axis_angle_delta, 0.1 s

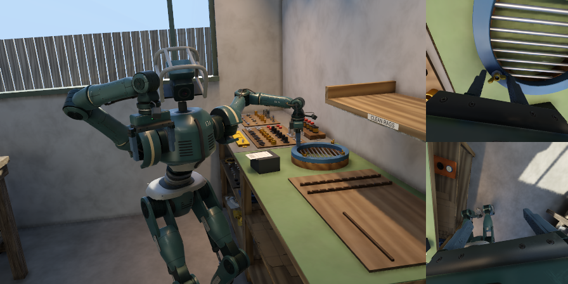R 383 -323 315, 0 0 -100, 0 -100 0, 110. L 133 629 76, 0 1 -100, 67 -74 0, 46. Base. Camera 1287 -749 623, -78 56 -28, 59 80 -7

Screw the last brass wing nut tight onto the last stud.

right position: 0.0 0.0 0.0
left position: 0.0 0.0 0.0; rotation: -0.01 -0.01 1.00 29.9
base: 0.0 0.0 0.0
